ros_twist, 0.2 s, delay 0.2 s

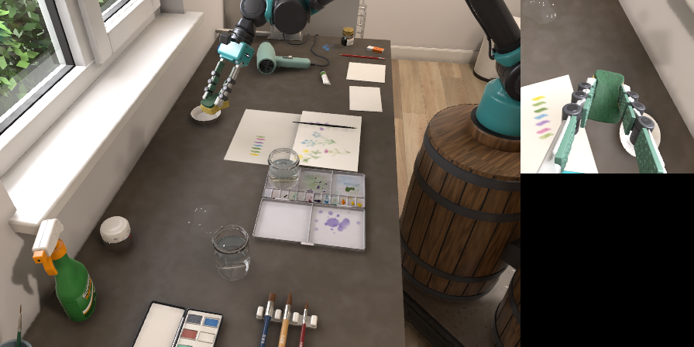R 667 660 133, -18 66 -73, 97 25 -1, 34. Camera -288 1127 764, 64 -41 -66, -55 -83 -2

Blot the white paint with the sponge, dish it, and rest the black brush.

twist: {linear: {x: 0.130, y: -0.093, z: -0.090}, angular: {x: -0.02, y: -0.01, z: -0.34}}
gripper: {position: 0.033}
